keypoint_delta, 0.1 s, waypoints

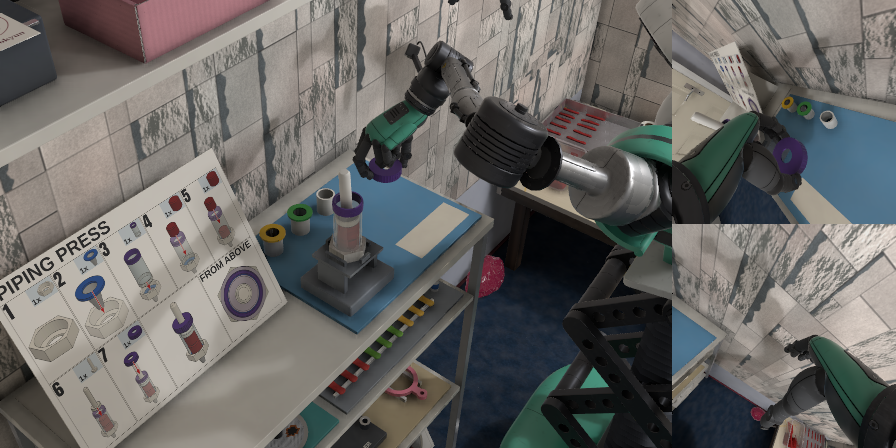R 273 727 1476, 0 100 0, -81 0 59, 96, tips 15 -12 123, 21 106 124, 4 106 125, -13 107 122, -28 104 102. L 79 893 1187, 0 100 1, 94 -1 35, 53, tips 15 -9 124, 24 -77 125, 6 -76 125, -10 -41 58, -21 -40 53. Camera 1051, 0 66 76, 100 1 0

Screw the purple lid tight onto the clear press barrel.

R500500500 L487431464482500504519500491t501486499i499506499m500508498r500499498l500499499
